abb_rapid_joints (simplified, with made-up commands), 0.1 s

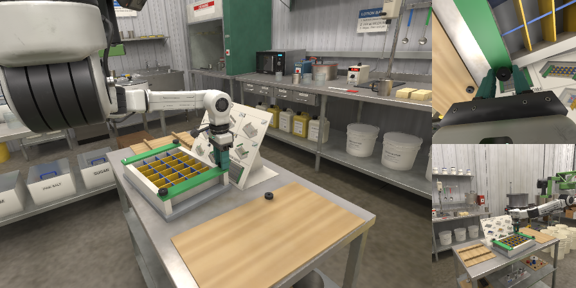R joints -80 76 97 87 -76 -83 -3, 746 270 106, 0 0 -100, 9 100 0, 38. Torso joints 527. Base. Camera 331 -412 526, 46 79 -39, 85 -53 -7
MoveAbsJ [-80.1,75.5,96.6,86.9,-75.9,-82.8,-3.1], v10, fine, tool0;
g_MoveTo 37.6;
Set_torso [526.8];
Set_base [0.0,0.0,0.0];

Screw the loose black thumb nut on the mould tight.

MoveAbsJ [-80.3,74.1,95.2,86.9,-74.5,-84.2,-30.1], v60, fine, tool0;
Set_base [0.0,-0.1,0.0];
